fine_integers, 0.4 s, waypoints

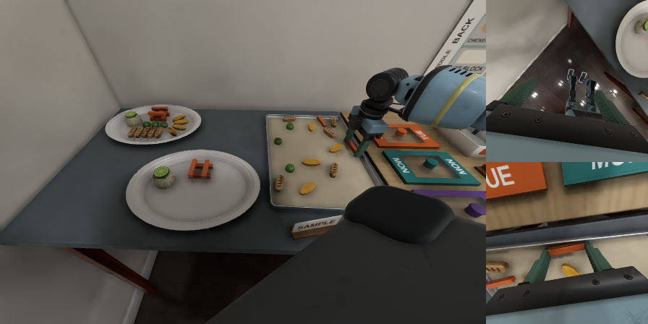R 394 -611 20, 0 -1 -100, -88 48 -1, 66. L 374 256 310, -1 0 -100, 0 -100 0, 110. Base. Head -32 45. Camera 185 -43 426, 60 -37 -71, -53 -85 0
39437,-61085,1971,16018,-26987,144,6572,37360,25570,31025,31390,26,-99,11000,0,0,0,-5567,7917

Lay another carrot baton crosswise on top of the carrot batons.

39488,-61013,3320,16057,-27055,82,6439,37362,25569,31025,31390,27,-99,11000,-7,1,1,-5547,7929
